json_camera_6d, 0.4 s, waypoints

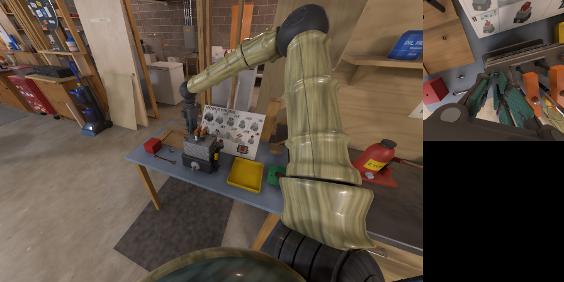R -116 -69 841, 0 79 62, 58 50 -64, 12. Base. Head -32 38. Camera 683, 0 -79 -62
{"arm": {"position": [-0.116, -0.069, 0.841], "rotation": [0.814, -0.359, 0.457, 0.581, 0.502, -0.641], "gripper": 0.012}, "base": [0.000, 0.000, 0.000], "head": [-0.560, 0.663]}

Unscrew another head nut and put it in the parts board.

{"arm": {"position": [-0.113, -0.068, 0.839], "rotation": [0.649, -0.469, 0.599, 0.761, 0.400, -0.511], "gripper": 0.009}, "base": [0.000, 0.000, 0.000], "head": [-0.557, 0.662]}
